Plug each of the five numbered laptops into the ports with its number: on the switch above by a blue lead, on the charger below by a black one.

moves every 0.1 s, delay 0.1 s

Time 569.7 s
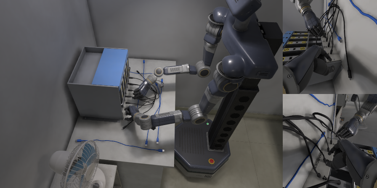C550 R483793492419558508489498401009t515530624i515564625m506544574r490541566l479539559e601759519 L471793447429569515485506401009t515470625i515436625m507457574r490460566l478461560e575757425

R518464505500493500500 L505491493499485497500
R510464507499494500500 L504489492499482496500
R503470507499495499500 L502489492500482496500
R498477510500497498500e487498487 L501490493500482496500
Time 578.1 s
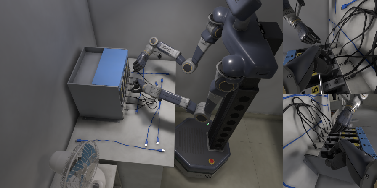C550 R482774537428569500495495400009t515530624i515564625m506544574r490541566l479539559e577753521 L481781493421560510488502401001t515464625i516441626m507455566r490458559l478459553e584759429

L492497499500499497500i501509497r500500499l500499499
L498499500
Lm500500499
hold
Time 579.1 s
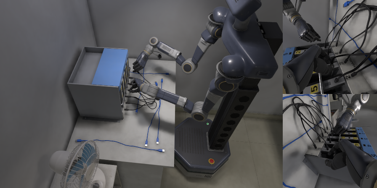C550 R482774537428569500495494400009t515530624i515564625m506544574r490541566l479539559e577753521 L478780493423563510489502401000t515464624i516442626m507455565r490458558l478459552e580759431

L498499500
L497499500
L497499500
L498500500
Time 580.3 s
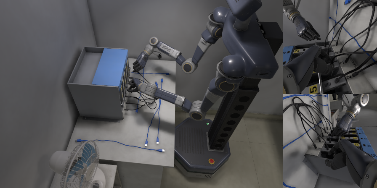C550 R482774537428569500495495400009t515530624i515564625m506544574r490541566l479539559e577753521 L475780494424564509489502401000t516463624i516442626m507455563r490457556l478459551e577758432

L497499499
hold
hold
L500499499
L502500500t499487495i502513495
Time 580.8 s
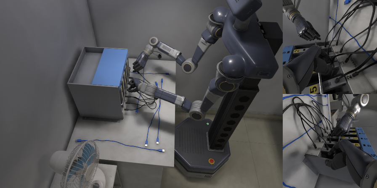C550 R482774537428569500495494400009t515530624i515564625m506544574r490541566l479539559e577753521 L475780494424564509489502401000t516463624i516443626m507455563r490457556l478459551e577758432

L502500500t500496499i501505499
Lt501501500i500499500
Lt501502500i500498500
Lt501503500i500497500
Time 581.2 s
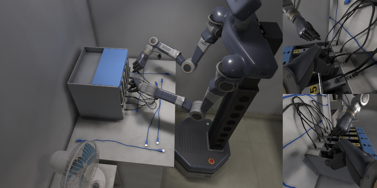C550 R482774537428569500495495400009t515530624i515564625m506544574r490541566l479539559e577753521 L475780494424564509489502401001t516465625i516441626m507455563r490457556l478459551e578758431

Lt500504500i499496500
Lt500505500i499495500m500501505r500502503l500500503
Lt499503500i499497499m500501504r501503504l500501503
Lm500501508r500502506l501502506
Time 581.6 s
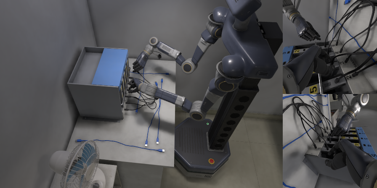C550 R482774537428569500495494400009t515530624i515564625m506544574r490541566l479539559e577753521 L475780494424564509489502401008t516469625i516437626m507456564r490458557l478459551e578758431

Ll501501504
L502499500m499499504r500500503l500500503
L504500500m499500502r500500502l500500502
L507501499500501500500m500500502r500500502
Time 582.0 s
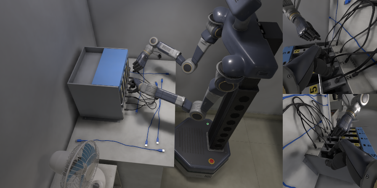C550 R482774537428569500495494400009t515530624i515564625m506544574r490541566l479539559e577753521 L476780494424564509489502401009t515470625i515436625m507457571r490460563l478460557e578758431

L508501499m500500502r500500502
L507501499m500500502r500500502l501500501
hold
hold
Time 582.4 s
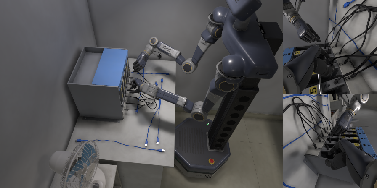C550 R482774537428569500495494400009t515530624i515564625m506544574r490541566l479539559e577753521 L478781494424564510489502401009t515470625i515436625m506457573r490460565l478460559e580759431

Ll500501501
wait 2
Lt499494500i500504500
hold
Lt500494500i500505500
Lt500495500i500505500
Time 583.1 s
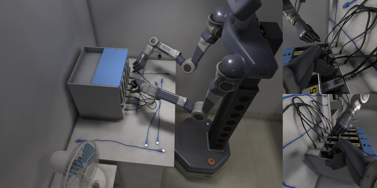C550 R482774537428569500495494400009t515530624i515564625m506544574r490541566l479539559e577753521 L478781494424564510489502401004t515466625i515438625m506457574r490460566l479461560e580759431

Lt500499500i500505500
Li500505500
Lt500498499i500503500
Lt501491498i501505498m500500499r500500499l500500499
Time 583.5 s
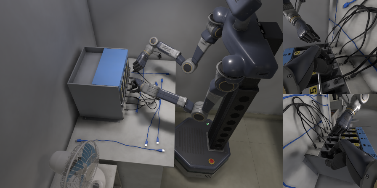C550 R482774537428569500495495400009t515530624i515564625m506544574r490541566l479539559e577753521 L478781493424564510489502401000t515465625i516443626m506457574r490460566l479461560e580759431

Lt501489497i501506497m500500497r500500497l501500497
Li501507497
L500499500m500500497r500500497l501499497
L498498500m500500497r500500497l501500497
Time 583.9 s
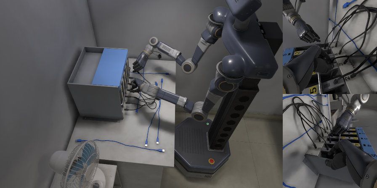C550 R482774537428569500495495400009t515530624i515564625m506544574r490541566l479539559e577753521 L478781493424564510489502401000t515462624i516444625m506457571r490460563l479461557e580759431

L496497500t500491497i501508497m500500497l500500498
L495497500m500500497r500500497l500500498
L493497499t499492498i501507498m500500497r500499498l500499499
L491497499
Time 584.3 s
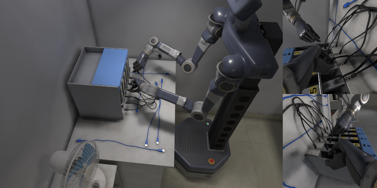C550 R482774537428569500495495400009t515530624i515564625m506544574r490541566l479539559e577753521 L478781494424565510488502401000t516462624i516444625m506456568r490460560l479461555e579758431

L490497499m500499500r500498500
L491498499m500500501r500499501
L490498499m500500502l500500501
Lt499491497r500500501
